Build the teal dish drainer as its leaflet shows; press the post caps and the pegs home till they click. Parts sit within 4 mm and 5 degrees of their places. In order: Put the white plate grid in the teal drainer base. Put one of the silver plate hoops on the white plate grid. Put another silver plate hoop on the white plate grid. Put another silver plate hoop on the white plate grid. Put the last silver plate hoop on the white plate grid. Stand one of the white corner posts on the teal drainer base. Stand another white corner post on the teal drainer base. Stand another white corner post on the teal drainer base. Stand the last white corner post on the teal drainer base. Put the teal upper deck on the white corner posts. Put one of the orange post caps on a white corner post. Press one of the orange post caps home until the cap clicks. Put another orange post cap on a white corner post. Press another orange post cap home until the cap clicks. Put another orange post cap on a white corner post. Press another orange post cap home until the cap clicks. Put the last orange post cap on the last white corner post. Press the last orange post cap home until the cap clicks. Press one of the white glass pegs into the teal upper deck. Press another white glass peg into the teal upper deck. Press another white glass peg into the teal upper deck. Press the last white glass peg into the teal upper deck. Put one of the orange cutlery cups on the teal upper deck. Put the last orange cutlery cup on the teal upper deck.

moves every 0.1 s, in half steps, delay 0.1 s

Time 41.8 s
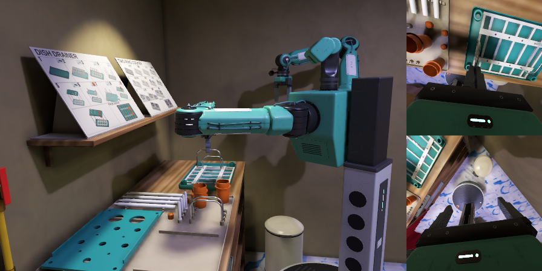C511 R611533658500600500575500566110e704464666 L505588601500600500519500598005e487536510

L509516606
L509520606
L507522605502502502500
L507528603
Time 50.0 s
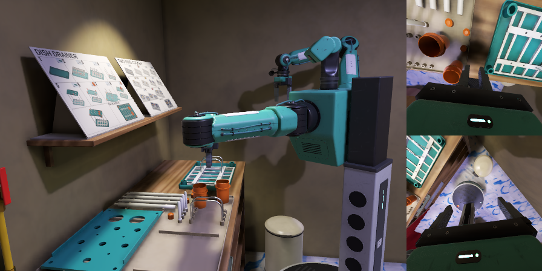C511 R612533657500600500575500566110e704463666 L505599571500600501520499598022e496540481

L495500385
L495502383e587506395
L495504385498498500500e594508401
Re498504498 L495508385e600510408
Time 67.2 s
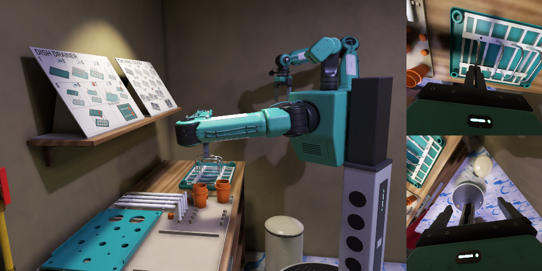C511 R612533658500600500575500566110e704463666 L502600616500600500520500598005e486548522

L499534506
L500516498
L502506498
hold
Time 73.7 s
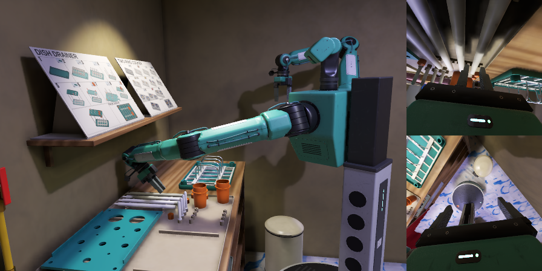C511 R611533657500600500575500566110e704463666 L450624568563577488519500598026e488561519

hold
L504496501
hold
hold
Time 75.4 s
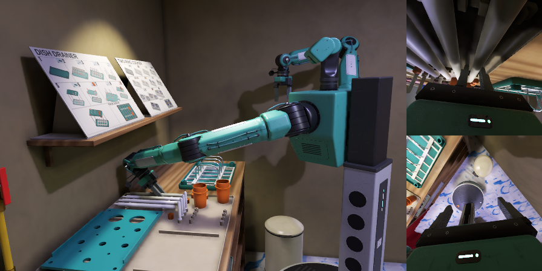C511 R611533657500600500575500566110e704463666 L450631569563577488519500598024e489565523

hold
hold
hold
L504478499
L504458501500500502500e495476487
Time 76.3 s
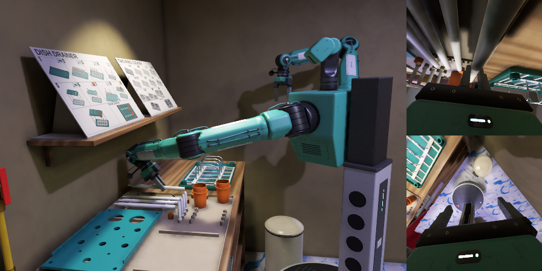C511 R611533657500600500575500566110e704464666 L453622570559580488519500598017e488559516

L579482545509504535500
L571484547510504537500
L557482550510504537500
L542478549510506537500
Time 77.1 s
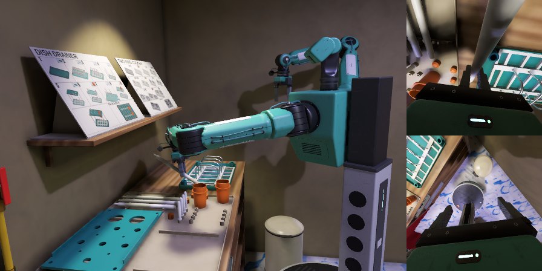C511 R611533657500600500575500566110e704463666 L474613590509600497526500597017e489552500

L488462572511504536500
L484460581510504539500
L481460589510502539500
L483462597512500538500
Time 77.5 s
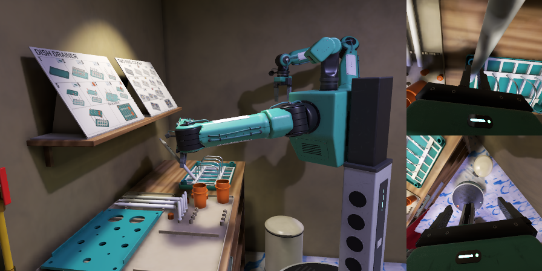C511 R611533657500600500575500566110e704463666 L471606606482598505528500596017e488551508

L489464606511500536500e493494587
L498468611511500536500e497494596
L509472613509498533500e503498604
L520478610508496529500e510504608
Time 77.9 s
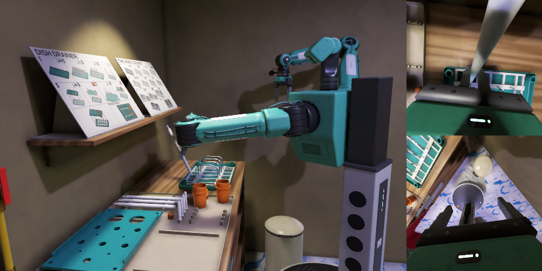C511 R611533658500600500575500566110e704463666 L468599628458590513528500596017e486550526

L529482611507496525500e516504611
L534484609507496523500e523502614
L538486607507496523500e529498612
L539486604506496521500
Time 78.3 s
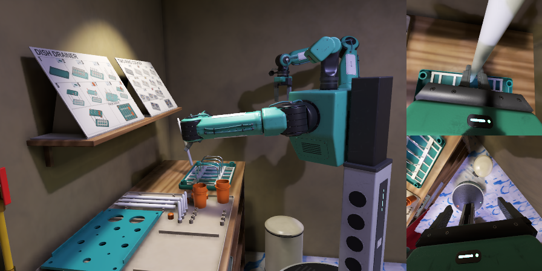C511 R612533658500600500575500566110e704463666 L474595652442580515525500597017e489550549

L541484604504496520500
L541486602504496518500
L539488600506496517500e558498607
L535494593506496517500e563498601
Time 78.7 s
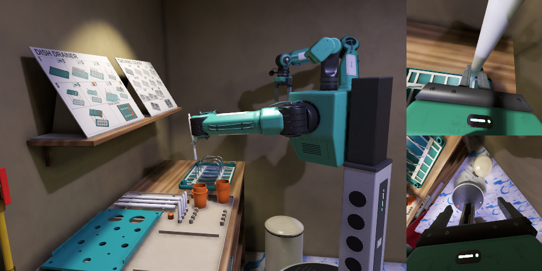C511 R612533658500600500575500566110e704463666 L483593674431571515521500598017e498550572

L529508572503498514500
L522524547502498510500
L508530521
L501524506
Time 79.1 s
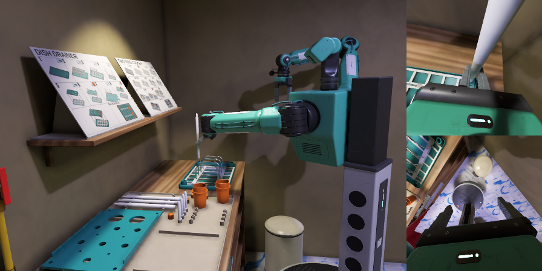C511 R612533658500600500575500566110e704463666 L488596688425564514519500598017e510551588

L500516498
L501508496
hold
hold
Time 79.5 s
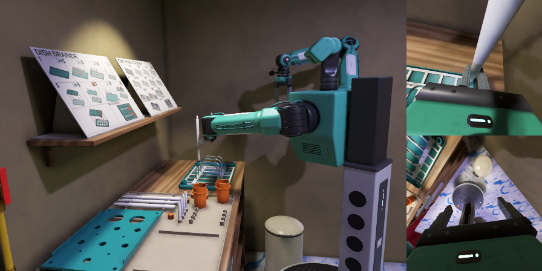C511 R612533658500600500575500566110e704463666 L488599688425564515519500598017e511553589

L499498496
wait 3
L499498496
hold
L499498496
hold
hold
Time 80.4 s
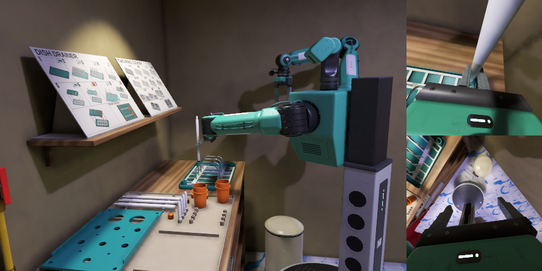C511 R612533658500600500575500566110e704463666 L488599688425564515519500598017e511553589

L500500498
L500502498
L500506500
L500508500
L500510498
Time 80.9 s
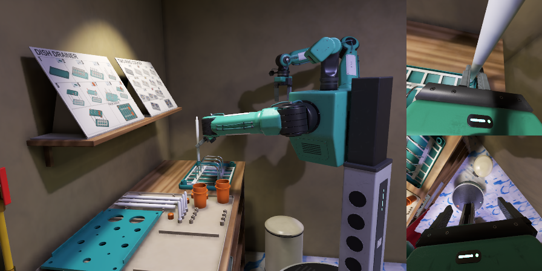C511 R612533658500600500575500566110e704463666 L487601688425564515519500598017e511554589

L501510496
L501510496
L499510496
L500510498
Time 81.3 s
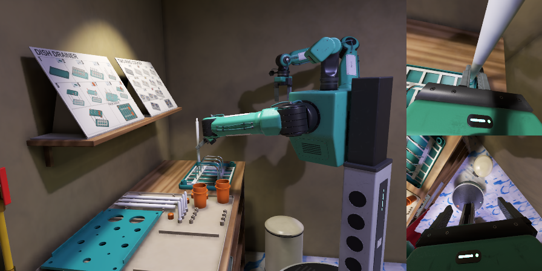C511 R612533658500600500575500566110e704463666 L487603688425564515519499598017e511555589

L500510498
L500508498
L499508496
L499508496
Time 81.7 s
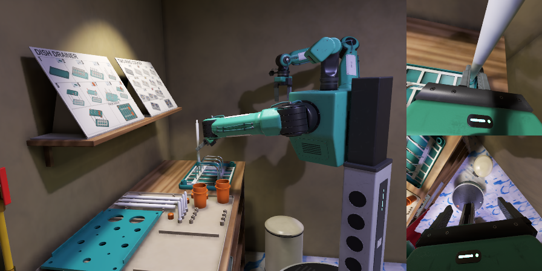C511 R612533658500600500575500566110e704463666 L487605688425564515519500598017e512557589

L499510496
L500510498e505502505
L500510498e505500505
L500508498
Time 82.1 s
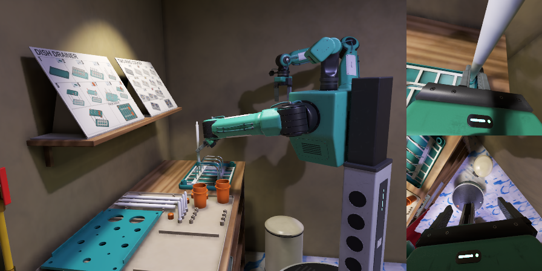C511 R612533658500600500575500566110e704463666 L487608688425564515519499598017e512558589

L499508496
L501510496
hold
hold
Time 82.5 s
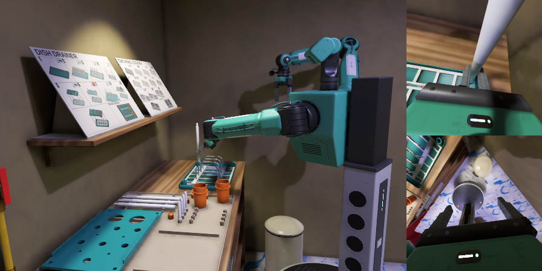C511 R612533658500600500575500566110e704463666 L487610688425564515519499598017e512559589

L500500498
hold
L500500498500500500514
hold
hold
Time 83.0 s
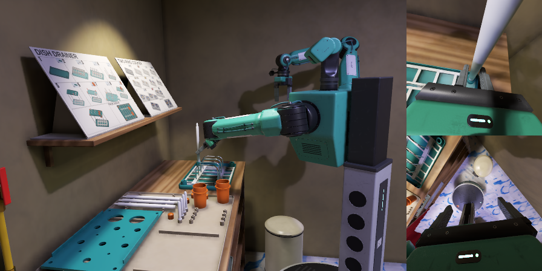C511 R612533658500600500575500566110e704463666 L487610688425564515519500598031e512559590

hold
L504494497
L515484495
L527474492
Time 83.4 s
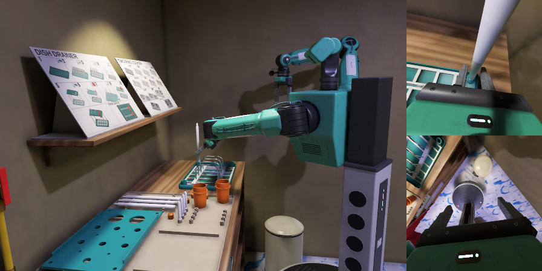C511 R612533658500600500575500566110e704463666 L488610688425564515519500598031e512559590

L537466490
L538464488
L534464479499500496500
L525470464498500490500
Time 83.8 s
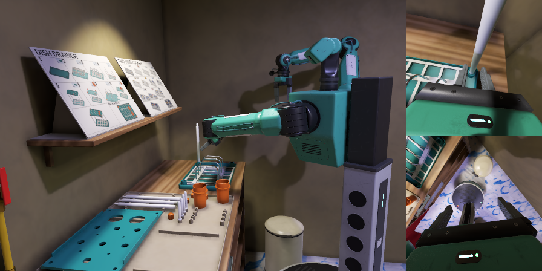C511 R612533658500600500575500566110e704463666 L495604686425564515519499598031e512557589

L502486440496500480500e462490455
L479500418494498473500e449498429
L462512404495498466500e441502408
L457520399495500464500
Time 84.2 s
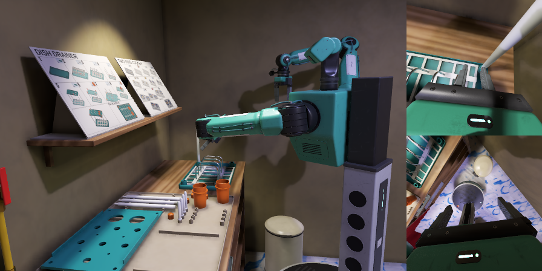C511 R612533658500600500575500566110e704463666 L495601673435575513519499598031e504555580

L457524397492500463500
L457524397492500463497
L459526398492500463500
L461528400493500465500e475510405
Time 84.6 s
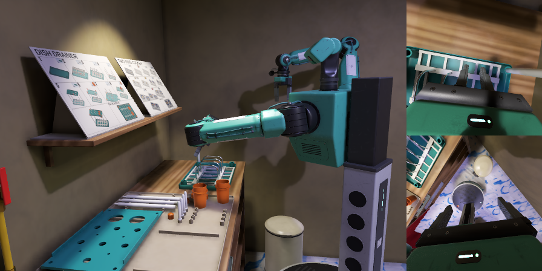C511 R612533658500600500575500566110e704464666 L486606652458590509519499598028e493557558

L461530400493498465500e480504412
L461528400493498465500
L461528398493500465500
L463526399493500465500
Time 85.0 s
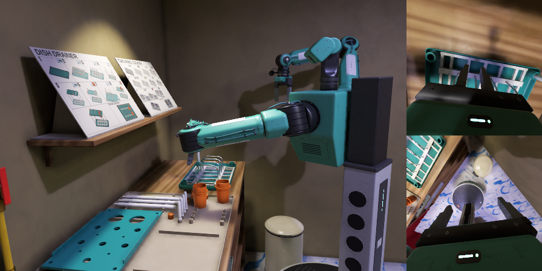C511 R612533658500600500575500566110e704463666 L477613632482598504519499598028e488559538

L463522399493500465500
L463518397493500465500
L463514397493500467500
L463512397493500467500e502498451
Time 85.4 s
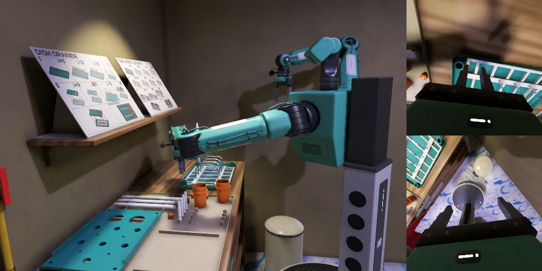C511 R612533658500600500575500566110e704463666 L469618610508600500519499598028e488560522

L463508397493500465500e502496461
L463506397491500465500e502496471
L463504397491500467500
L463502397493500467500
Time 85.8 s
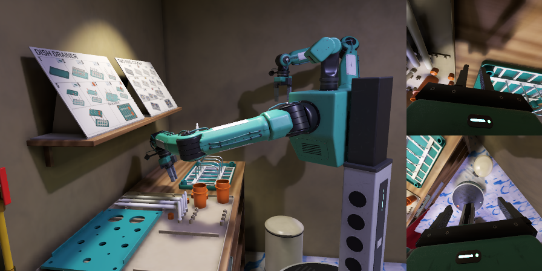C511 R611533657500600500575500566110e704463666 L460620589532595494519499598028e488560512

L463504399493500467500
L464506401493500467500
L466508413494500471500
L473508428493500477500
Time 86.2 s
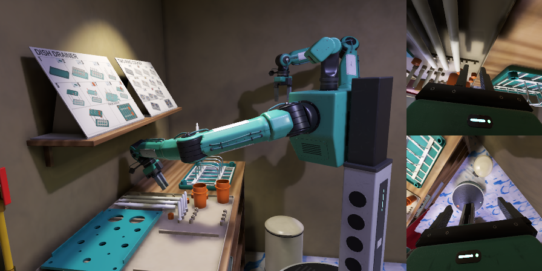C511 R611533657500600500575500566110e704463666 L452621568554584491519498598028e489561509

L484508450495502485500
L490504469496502491500
L497502484
L501500494
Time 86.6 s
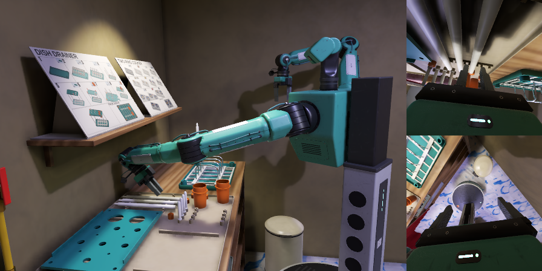C511 R611533657500600500575500566110e704463666 L448623559563577489519499598028e489563513

L502498498500500500500
hold
hold
hold
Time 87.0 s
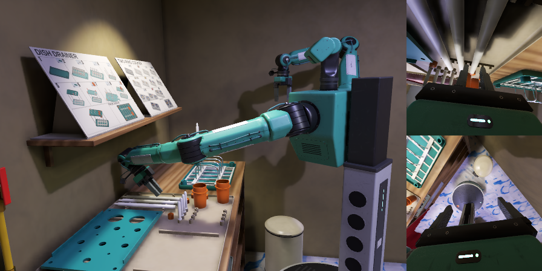C511 R611533657500600500575500566110e704463666 L447623559563577489519499598028e489563513

hold
hold
L504496501
L506496501
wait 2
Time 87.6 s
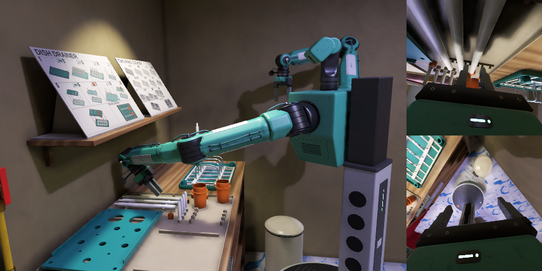C511 R611533657500600500575500566110e704463666 L448623559563577488519499598028e489563513

hold
L502510502
L502522502
L502530502
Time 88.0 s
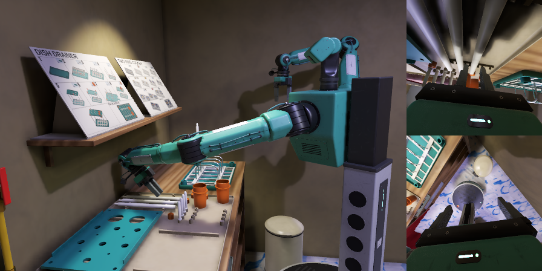C511 R611533657500600500575500566110e704463666 L448625559563577488519499598028e489563513

L502528500
L504522499
L504516499
L502508500
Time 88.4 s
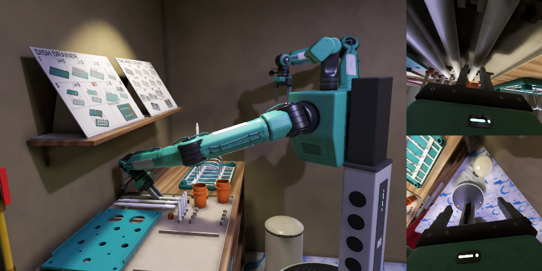C511 R611533657500600500575500566110e704463666 L448631559563577489519499598028e489566516

hold
hold
L504496499500500500482
hold
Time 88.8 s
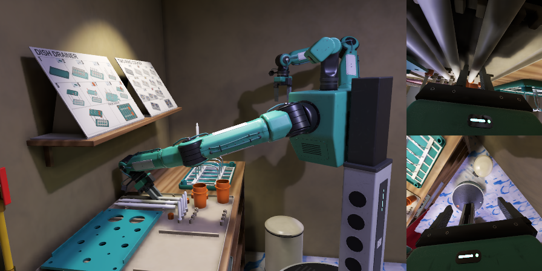C511 R611533657500600500575500566110e704463666 L448632559563577489519499598028e490567516

hold
hold
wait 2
L502478500e496486501
L504458501
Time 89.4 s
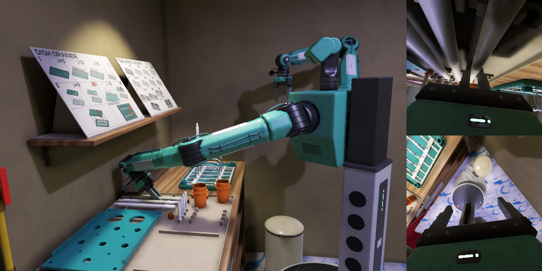C511 R611533657500600500575500566110e704463666 L448632559563577488519499598017e490567516

L511446506501500504500
L526446515502502508500
L549454531503506516500
L573464546504508522500
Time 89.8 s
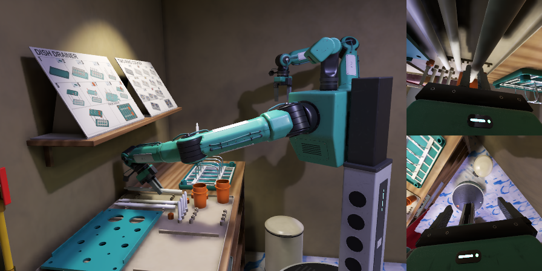C511 R611533657500600500575500566110e704464666 L451621561560579488520499598017e489562510

L587472556507508525500
L592478559508508527500e506480460
L590480561508508529500e503486477
L588476564509510527500e502492489
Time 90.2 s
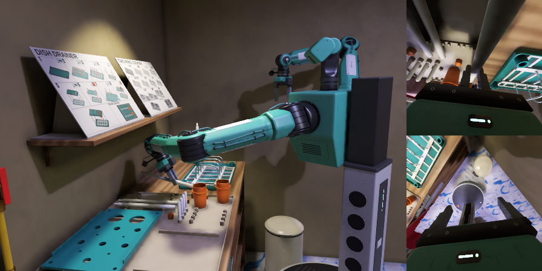C511 R612533657500600500575500566110e704464666 L469616572542590488527500596017e491558498

L587474566509510527500e498494502
L585474566509510527500
L583472569511510526500
L582470571511510526500
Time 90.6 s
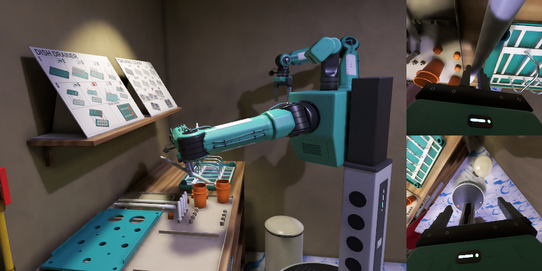C511 R611533657500600500575500566110e704463666 L486612586523597492533500594017e491556498

L580468574511510526500
L579468576511510526500
L575468579512510528500
L572468581512510528500e489500588
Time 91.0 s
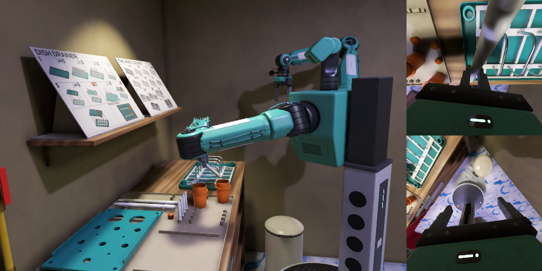C511 R611533658500600500575500566110e704463666 L503605601503600499540500592017e489557508

L568470584514512528500e492496593
L567470588516512527500
L562472594516512527500
L556474597516512529500
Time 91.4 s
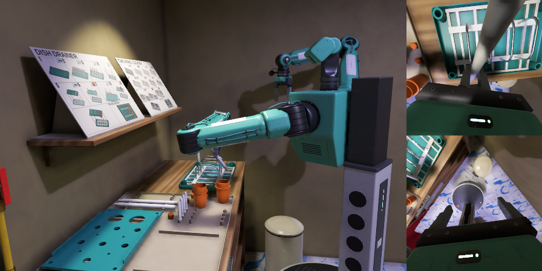C511 R612533658500600500575500566110e704463666 L517599619483598510547500588017e487557527

L551476600519512531500
L545478603519510531500e522492610
L542478606520510529500e527488605
L540482608520512529500e535488603
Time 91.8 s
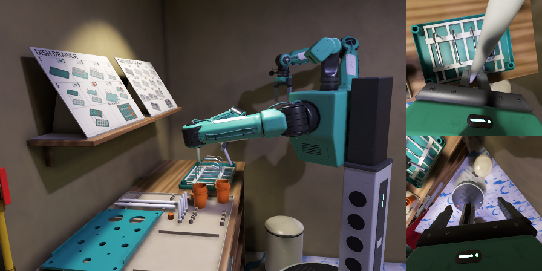C511 R612533658500600500575500566110e704463666 L527595641463590523554500584017e491557551

L538484609522512530500
L536486609522512530500
L536492605522512528500
L532498600519512525500e546500574
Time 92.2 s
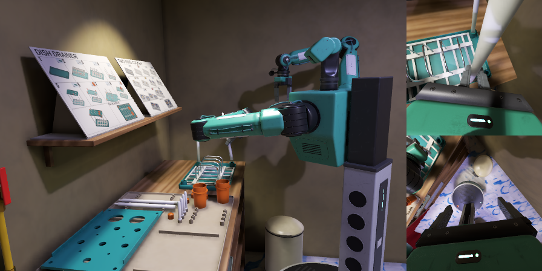C511 R612533658500600500575500566110e704463666 L535592664448576540561500579017e499555571

L526516576516510519500e538504556
L516530550513506512500
L507534523507504507500
L501528504
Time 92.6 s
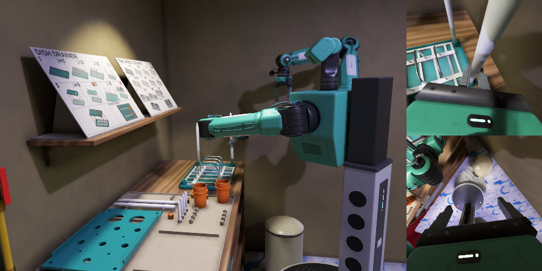C511 R612533658500600500575500566110e704463666 L540596679442565550565499576017e507556584

L497516496
L499506496
L499502496
hold
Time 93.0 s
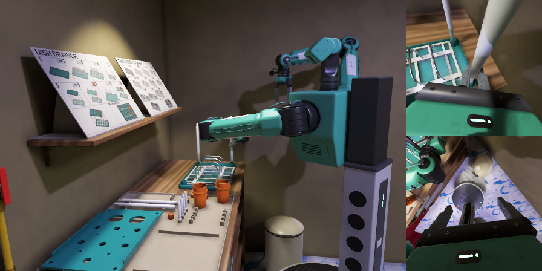C511 R612533658500600500575500566110e704463666 L540599679442564551566500575017e508558584

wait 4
L499498496
hold
L499498496
hold
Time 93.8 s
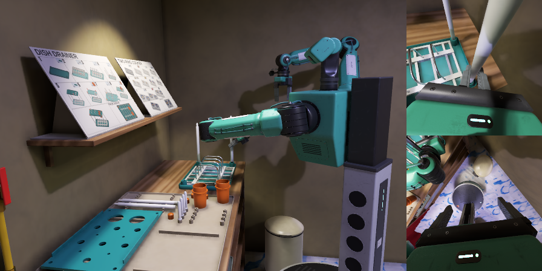C511 R612533658500600500575500566110e704463666 L539600679442564551566500575017e507559584

hold
L500498498
L499500496
L499502496
L499506496
L500508498
L500510498
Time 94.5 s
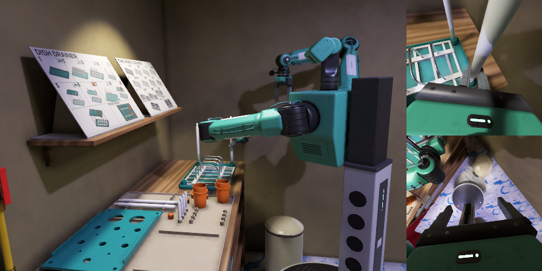C511 R612533658500600500575500566110e704463666 L539600678442564551566500576017e507559583

L502510498
L501510496
L500510498
L500510498
